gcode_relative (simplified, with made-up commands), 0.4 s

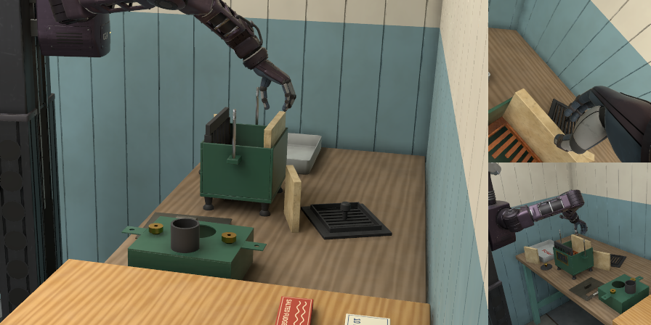R 565 -141 256, 0 0 -100, 100 -5 0, 31, tips 13 18 104, 17 61 105, 3 61 105, -11 61 102, -24 63 92. Base. Camera 516 -1966 683, -1 95 -30, 100 2 3

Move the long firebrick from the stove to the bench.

G91 G1 X-0.1 Y0.3 Z-4.5 A-0.2 B0.0 C0.0 S30.8
